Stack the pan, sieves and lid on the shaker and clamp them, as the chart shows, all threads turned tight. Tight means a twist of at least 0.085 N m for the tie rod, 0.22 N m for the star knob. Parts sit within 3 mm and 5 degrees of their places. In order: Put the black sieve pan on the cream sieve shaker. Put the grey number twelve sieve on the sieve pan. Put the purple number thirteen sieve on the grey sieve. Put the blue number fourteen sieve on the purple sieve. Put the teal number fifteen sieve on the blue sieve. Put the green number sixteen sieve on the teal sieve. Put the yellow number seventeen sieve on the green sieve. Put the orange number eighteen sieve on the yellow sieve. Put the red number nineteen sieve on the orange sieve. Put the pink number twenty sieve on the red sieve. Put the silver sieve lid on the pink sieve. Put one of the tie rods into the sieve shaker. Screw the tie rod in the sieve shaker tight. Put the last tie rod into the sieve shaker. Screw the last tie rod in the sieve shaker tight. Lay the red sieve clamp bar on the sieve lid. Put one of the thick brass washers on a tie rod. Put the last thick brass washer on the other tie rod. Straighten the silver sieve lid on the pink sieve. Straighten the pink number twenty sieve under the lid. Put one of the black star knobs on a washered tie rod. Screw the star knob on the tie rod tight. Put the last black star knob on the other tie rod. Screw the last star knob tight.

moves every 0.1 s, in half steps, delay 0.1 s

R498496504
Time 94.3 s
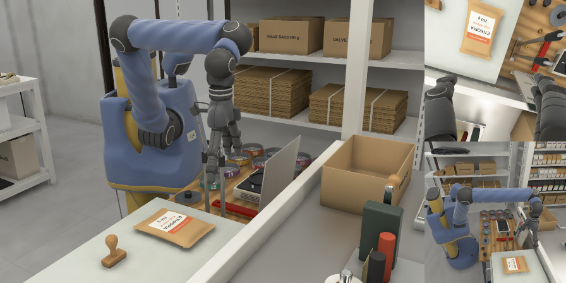C521 R499613520500600500534500594152t500408677i515590678m485590678e428537608

R498494504
R500490502e506498492
R500482502e504492492
R498476504e504484492
R498470504e504480492
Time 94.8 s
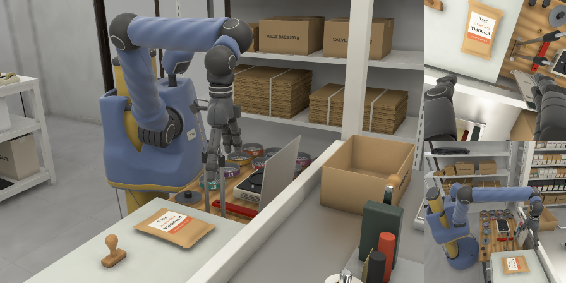C521 R499611520500600500534500594152t500408677i515590678m485590678e428535608

R500464504e504472492
R500458504e506466492
R498452502e508462494
R498446502e510460496
R498444504e512460498
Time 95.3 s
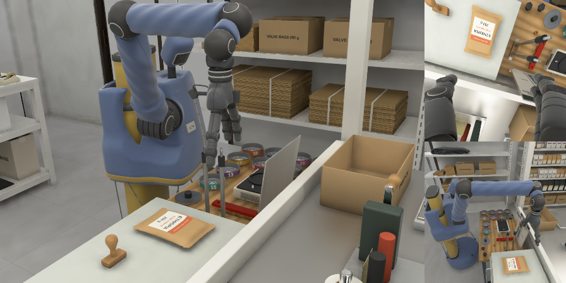C521 R499600520500600500534500594152t500408677i515590678m485590678e428525608

R498448504e512462496
R500454502e508464494
R500458502e506464490
R498454502e506462492
R498452504e506462494
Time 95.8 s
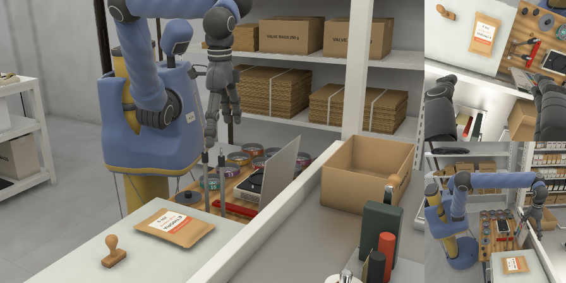C521 R499588520500600500534500594152t500408677i515590678m485590678e429513609

R498456504e504464492
R498456504e504464492
R498454502e506464492
R500456504e506464492
R500454504e508464492
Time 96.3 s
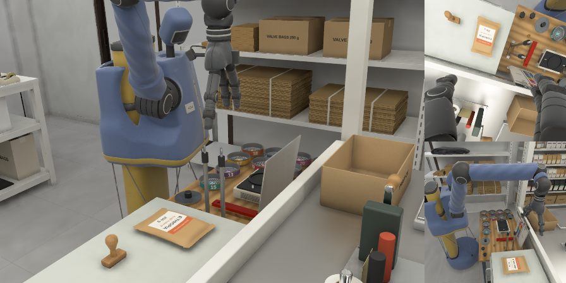C521 R499576520500600500534500594152t500408677i515590678m485590678e429502609

R498454504e506464492
R498452504e508462494
R498456504e506464492
R498456504e506464490
R498454502e506464492
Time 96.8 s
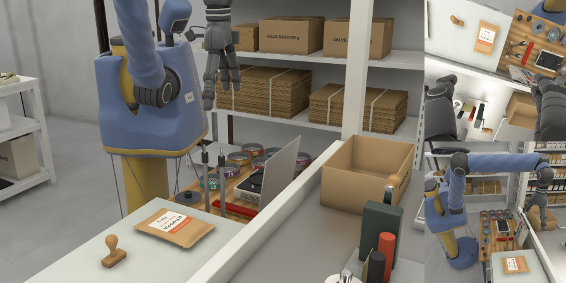C521 R499564520500600500534500594152t500408677i515590678m485590678e429490609

R500454502e506464492
R500454504e508462492
R498452504e508462494
R498454504e506464492
R498456504e506464492
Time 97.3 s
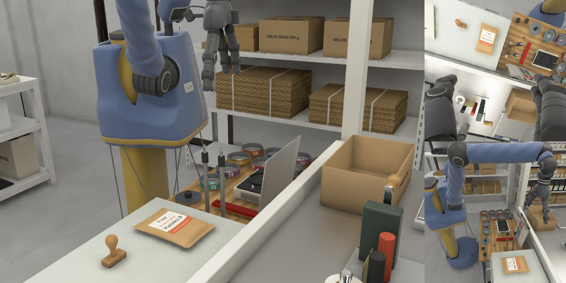C521 R499552520500600500534500594152t500408677i515590678m485590678e429478609

R498454504e508464492
R498452504e508464492
R498454504e508464492
R498456504e508464492
R498458504e506466492
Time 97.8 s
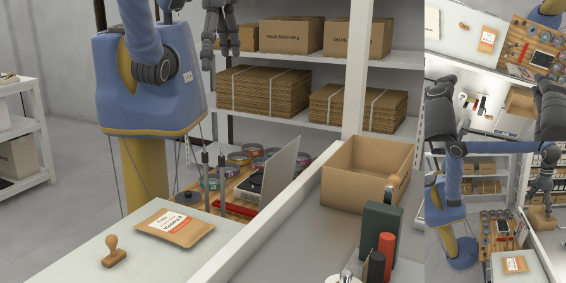C521 R499541520500600500534500594152t500408677i515590678m485590678e429467609

R500456504e508464492
R500454504e508464492
R498454504e508464492
R498456504e508466492
R498456504e508466492
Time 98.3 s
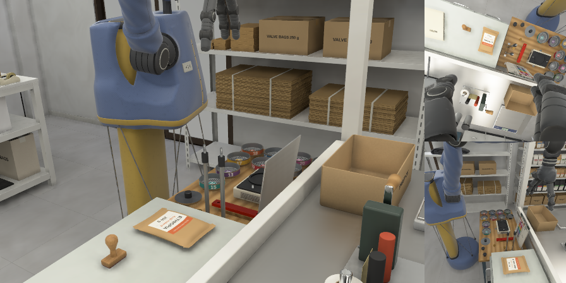C521 R499530520500600500534500594152t500408677i515590678m485590678e429455609

R498456504e508466492
R498458504e506466490
R498462504e502468488
R498468504e500470486
R498474504e502480488
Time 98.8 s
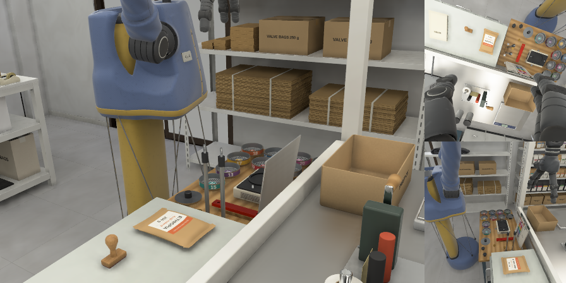C521 R499519520500600500534500594152t500408677i515590678m485590678e428444609

R498480504e506490490
R500488504
hold
hold
hold
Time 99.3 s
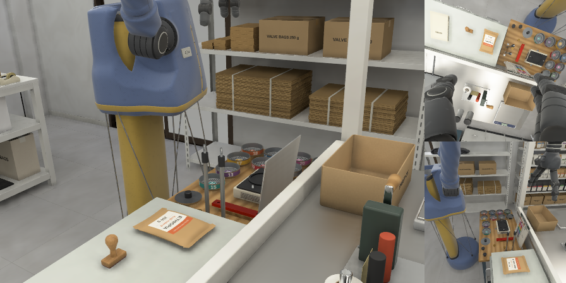C521 R499517520500600500534500594152t500408677i515590678m485590678e428440608

hold
B496499495
B485494481
B471489464
B460486451
B455485444
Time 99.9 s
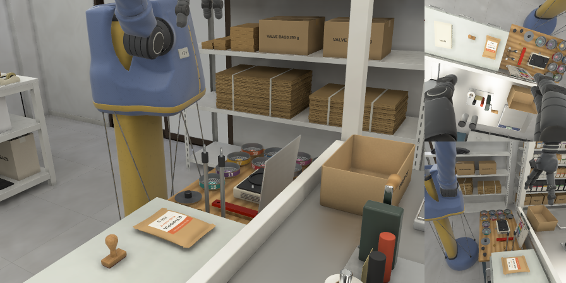C521 R481517516499600500540501592152t500408677i515590678m485590678e412440609

B456485445
B463487453
R522498506 B476491469
hold
hold
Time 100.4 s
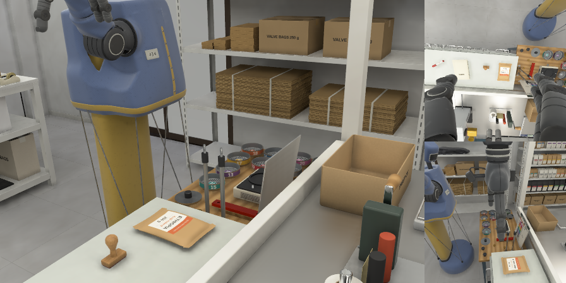C521 R413516515501600500555499583152t500408677i515590678m485590678e367440616

hold
hold
hold
hold
hold
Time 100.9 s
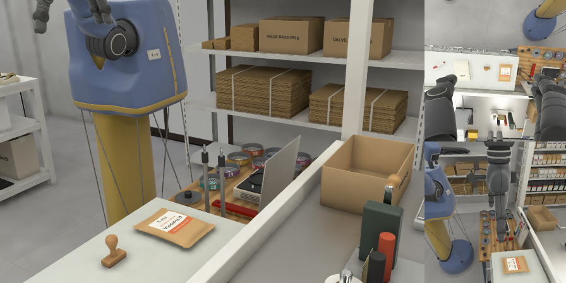C521 R415517514500600500556500583152t500408677i515590678m485590678e365440617

hold
hold
hold
hold
R494496506
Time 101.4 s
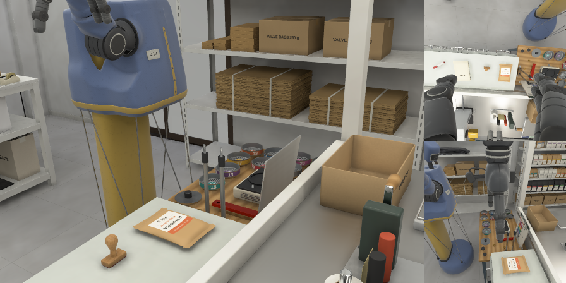C521 R415517514500600500555500583152t500408677i515590678m485590678e366440616

hold
R496498504
R496500504
R494500504
R492500506500498498500
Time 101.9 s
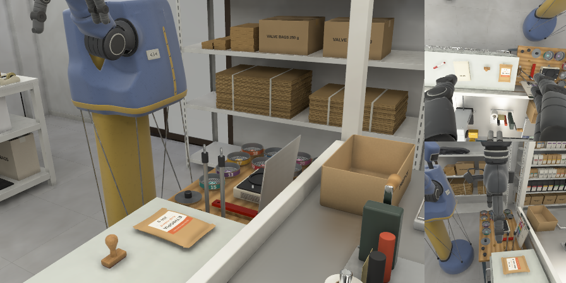C521 R414517514500600500555500583152t500408677i515590678m485590678e365440616

R490500506
R486502506
R486504506500500498500
R486504506500498498500
R486504506498498498500
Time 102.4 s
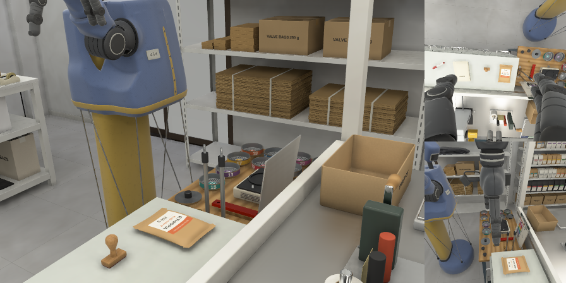C521 R411518514502600500555499584152t500408677i515590678m485590678e361441617

R486504506498498498500
R484506508500498496500
R482508508500498496500
R482510506500498496500
R482508506
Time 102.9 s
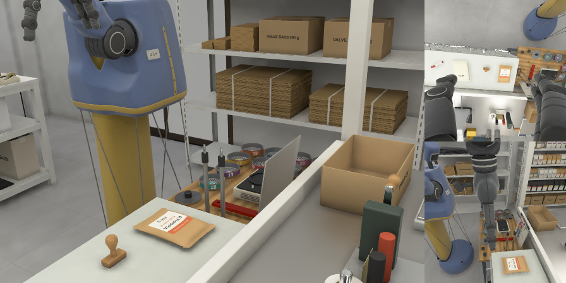C521 R407521515505600500553498585152t500408677i515590678m485590678e353443617

R482510508498498498500
R484512510498496496500
R482512510500496494500
R482514508500496494500
R484516508498496496500
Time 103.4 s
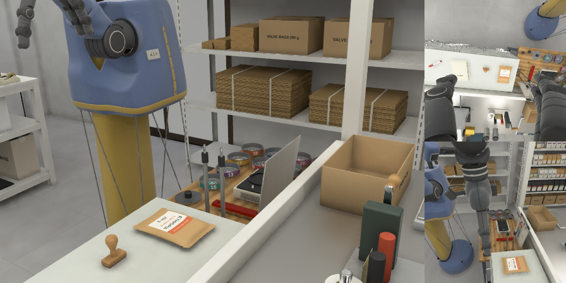C521 R402525516508600499551497586152t500408677i515590678m485590678e343447617

R486518508498496496500
R486518510500496494500
R488520510500494492500
R488522510500494492500
R490524508500496492500
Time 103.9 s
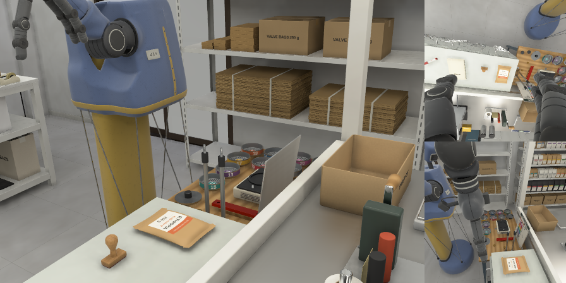C521 R399531517514599499547495588152t500408677i515590678m485590678e332453617

R492524508500496490500
R496526508500494488500
R498530508500494488500
R500532506502496488500
R504534506504496486500
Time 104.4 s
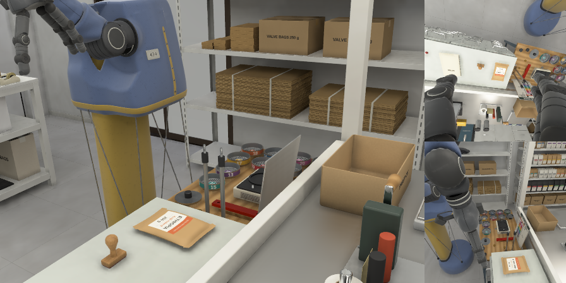C521 R397539518523597500541490591152t500408677i515590678m485590678e319462615

R508536504504496484500
R512538504504496482500
R516538504506496480500
R520538504506494480500
R524538504508494480500
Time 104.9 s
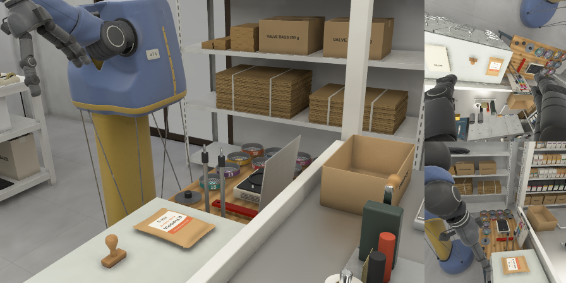C521 R400549519538592505536480591152t500408677i515590678m485590678e307478610

R530538506508494480500
R534538506508494480500
R538536506508494480500
R542534508508494480500
R548534510508494480500
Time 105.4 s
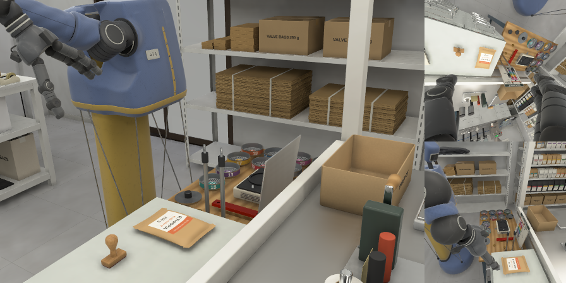C521 R409560519553583515525468591152t500408677i515590678m485590678e301498602

R552532514508492480500e498584462
R556532516510492480500e504584460
R560534518510492482500e512580460
R566534522510492482500e516578462
R570532528512490482500e520578462
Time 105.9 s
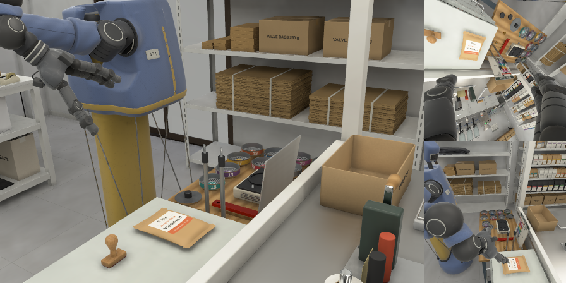C521 R424570522566571526512456589152t500408677i515590678m485590678e300519593

R574530532512490484500e528576460
R576530536512490486500e534576460
R580528540514490486500e538574462
R584526546514488488500e540568460
R586524550512486488500e546564460
